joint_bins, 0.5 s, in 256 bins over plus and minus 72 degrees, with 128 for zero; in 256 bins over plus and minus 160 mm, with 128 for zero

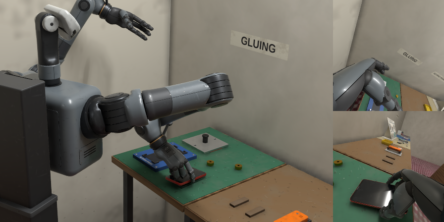R joints 90 74 -110 128 -111 96 14, 377 -288 29, 33 -12 -94, -38 -93 -2, 42, tips 13 8 124, 27 89 125, 6 44 69, -13 41 62. L joints 65 37 -8 103 81 -87 89, 581 20 476, -21 -90 -39, -95 10 29, 96, tips 17 13 122, 29 -106 124, 6 -107 125, -18 -107 121. Torso joints 633. Camera -1000 -973 866, 82 45 -36, 49 -87 3

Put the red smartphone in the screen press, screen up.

141 109 139 110 152 140 128 72 130 129 128 128 128 128 128 128 125 128 129 125 128 128 128 127 128 128 128 255 128 128 128 128 128 128 128 128 128 128 128 128 128
